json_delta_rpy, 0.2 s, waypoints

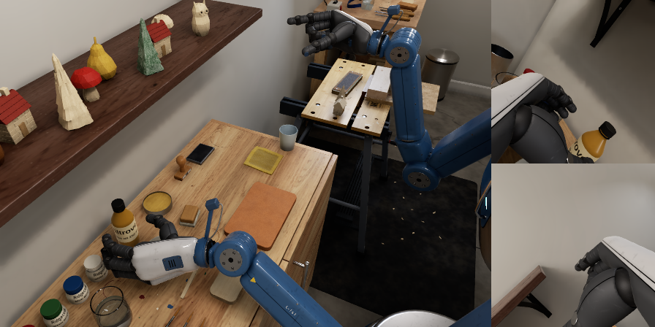R 700 -275 410, 82 56 -15, 58 -81 14, 97, tips 21 -16 175, 22 143 178, 9 62 105, -14 57 94, -30 56 85. L 887 321 113, 89 -35 -29, -38 -92 -5, 90, tips 21 -11 177, 29 -122 178, 6 -122 178, -17 -123 172, -39 -126 155. Camera 390 727 835, 32 -68 -66, -90 -43 0

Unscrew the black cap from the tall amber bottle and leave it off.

{"right": {"position": {"x": -0.1, "y": -0.3, "z": -0.1}, "thumb": {"thumb_x": -0.2, "thumb_y": 0.3, "thumb_z": 0.1}, "index": {"index_x": -0.1, "index_y": 5.2, "index_z": -2.0}, "middle": {"middle_x": -0.1, "middle_y": -0.1, "middle_z": 0.5}, "ring": {"ring_x": 0.0, "ring_y": 0.1, "ring_z": -0.3}, "little": {"little_x": 0.2, "little_y": 0.2, "little_z": 0.3}}, "left": {"position": {"x": 1.4, "y": -0.9, "z": -0.3}, "rotation": {"roll": -0.3, "pitch": 0.1, "yaw": -0.2}, "thumb": {"thumb_x": 0.0, "thumb_y": -1.0, "thumb_z": 0.0}, "index": {"index_x": 0.0, "index_y": -1.0, "index_z": 0.0}, "middle": {"middle_x": 0.0, "middle_y": -0.1, "middle_z": 0.0}, "ring": {"ring_x": 0.0, "ring_y": -0.6, "ring_z": 0.0}, "little": {"little_x": -0.1, "little_y": -0.9, "little_z": -0.8}}}
